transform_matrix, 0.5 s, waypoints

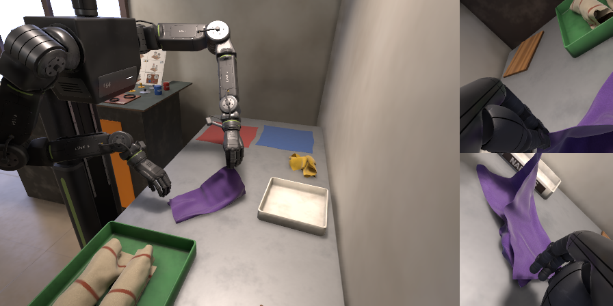R 283 -97 851, 10 -1 -99, 99 -9 10, 40, tips 13 13 104, 18 66 105, 4 66 105, -10 66 103, -23 68 92. L 499 -2 933, 4 -11 -99, -35 93 -12, 0, tips 12 -36 105, 15 -43 105, 4 -44 106, -11 -39 102, -23 -40 92. Base. Camera 678 -727 1383, -21 85 -48, 97 25 3
right matrix: 0.090 0.991 0.099 0.283 0.996 -0.089 -0.010 -0.097 -0.001 0.100 -0.995 0.851; gripper: 0.040; thumb: 0.013 0.013 0.104; index: 0.018 0.066 0.105; middle: 0.004 0.066 0.105; ring: -0.010 0.066 0.103; little: -0.023 0.068 0.092
left matrix: -0.937 -0.348 0.044 0.499 -0.351 0.930 -0.114 -0.002 -0.001 -0.123 -0.992 0.933; gripper: 0.000; thumb: 0.012 -0.036 0.105; index: 0.015 -0.043 0.105; middle: 0.004 -0.044 0.106; ring: -0.011 -0.039 0.102; little: -0.023 -0.040 0.092
base: 0.000 0.000 0.000

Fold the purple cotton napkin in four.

right matrix: 0.090 0.991 0.100 0.283 0.996 -0.089 -0.011 -0.097 -0.002 0.100 -0.995 0.851; middle: 0.004 0.067 0.105
left matrix: -0.918 -0.391 0.062 0.484 -0.396 0.905 -0.155 -0.011 0.005 -0.167 -0.986 0.971; thumb: 0.016 -0.063 0.093; index: 0.017 -0.028 0.100; middle: 0.004 -0.035 0.102
